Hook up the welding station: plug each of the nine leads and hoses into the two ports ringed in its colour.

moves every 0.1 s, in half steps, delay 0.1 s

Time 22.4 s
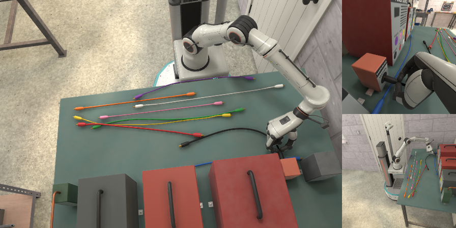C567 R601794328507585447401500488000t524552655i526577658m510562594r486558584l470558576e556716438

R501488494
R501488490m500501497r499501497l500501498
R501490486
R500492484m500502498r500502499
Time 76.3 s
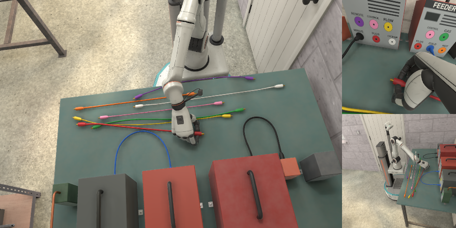C567 R509802353542591495490499401005t524547654i525584657m509562605r486557594l470555584e507691472

Rm500500495r500500496l501501496
R500498500t502512495i502489495m500500495r500500496l501501496
Rr500500496
Rm500500496r500501496l500501497
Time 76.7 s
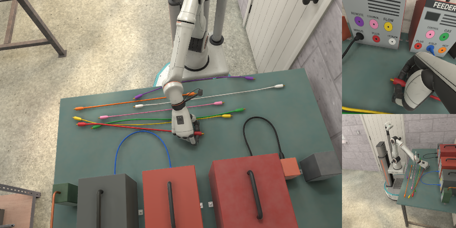C567 R509803353542591495490499401004t524548654i526583656m509562599r486557588l470557579e507691472

Rm500500496r500501496l500501497
hold
R500496500m500500496r500501496l500501497
R500478500500502500500
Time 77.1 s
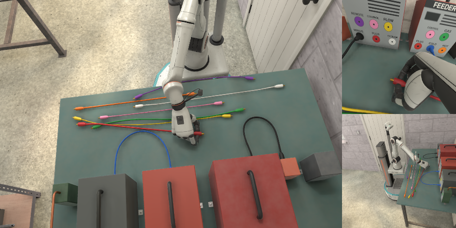C567 R509802353542591495490499401004t525548654i526583656m509562593r486558583l470558575e507691472

R502454500502502500500m500501497r500501497l500501498
R506426495506506497500m500502498r499502498
R507408489512512497500
R511396485518516496500
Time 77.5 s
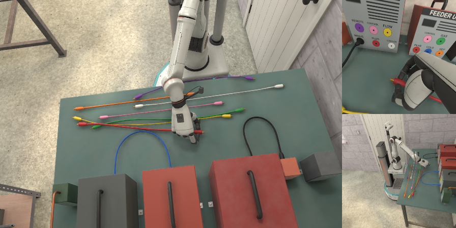C567 R510791352543590496486502401004t525548654i526583656m509564590r486559580l469559573e509691479

R514394482521520494500
R518400480521524494500
R520412476519528492500
R523432474515532492500
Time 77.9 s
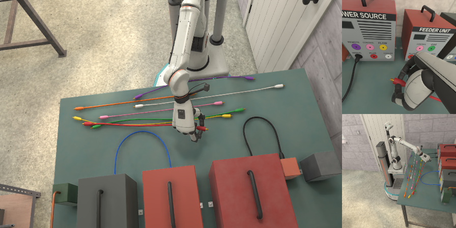C567 R513772349546589501472516405005t525548654i526583656m509564589r486560580l469559573e510691480

R525454473509534493500
R527476471503536494500
R525494473500536496500
R524512476496536500500
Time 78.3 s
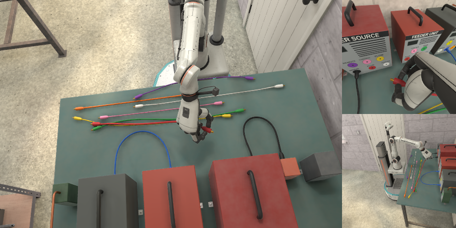C567 R518760343551586495450525417004t525548654i526583656m509564589r486560580l469559573e510691479

R520522480492536503500
R519530484490538503500
R517538486490538505500
R515544488491536507500
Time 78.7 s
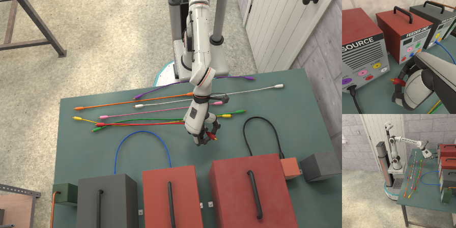C567 R523766336546585475426520436004t524548654i526583656m509564589r486560580l469559573e510691479

R513548491491534509500
R513550491491534511500
R517554490491534513500
R525556487491534513500
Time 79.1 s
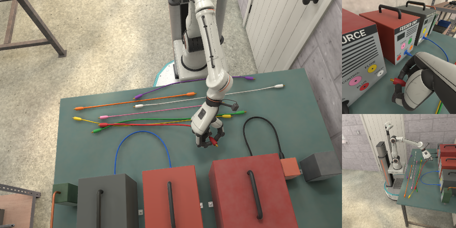C567 R525775333533586461413512453004t524548654i526583656m509564589r486560580l469559573e511691476

R534556482491536511500
R550552477493536511500
R566550473495534509500
R570540475496526504500
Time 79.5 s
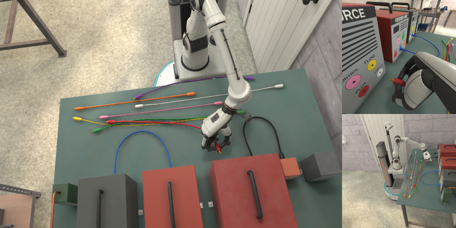C567 R534788328512585448402501480004t524548654i526583656m509564589r486560580l469559573e521695456

R564528478498518502500
R547514483500512500500
R533508489500508498500
R518502494
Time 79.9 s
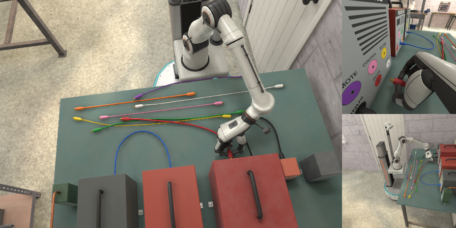C567 R546794323504584446400499492004t524548654i526583656m509564589r486560580l469559573e529700446

R504500500
hold
hold
Rt503512495i501490496r500502499
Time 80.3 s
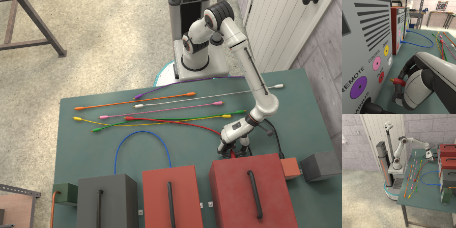C567 R548794322503584446400500494004t524548654i526583656m509564589r486560580l469559573e531701445

hold
hold
R496498502
hold
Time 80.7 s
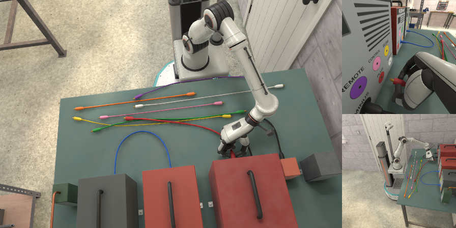C567 R548794322504584446400500493004t524548654i525584656m509564589r486561579l469559572e531701445

hold
hold
R500498484500502500500
R505498467
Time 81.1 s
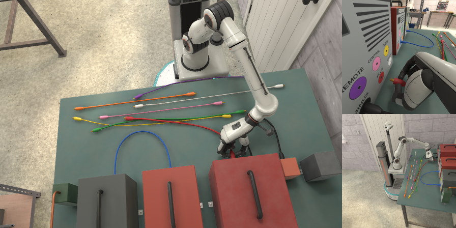C567 R548794322504584446400500494004t524548654i525584656m509564589r486561579l469559572e531701445

R505498465500502500500
R501498474
R500496484
R499496494
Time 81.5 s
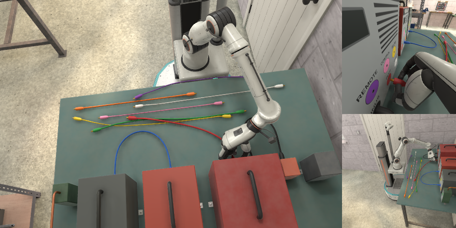C567 R549794315503584446400500495004t524548654i525584656m509564589r486561579l469559572e533704439

R500496496
R500498496
R500498496
R499498494
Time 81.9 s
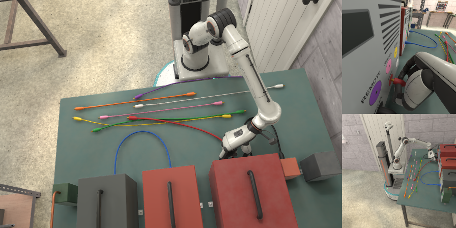C567 R549794314503584446400500495004t524548654i525584656m509564589r486561579l469559572e533704438

R499496494
R500492496
R502488496
R502486496
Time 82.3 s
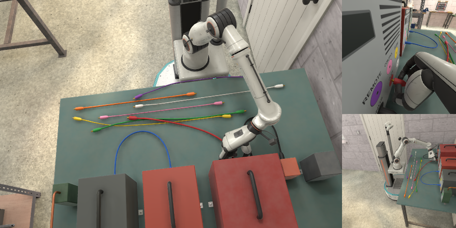C567 R549794314503584446400500495004t523549654i525584656m509564589r486561579l469559572e533705438

R502488496
hold
hold
R501494492t505513495i503487494
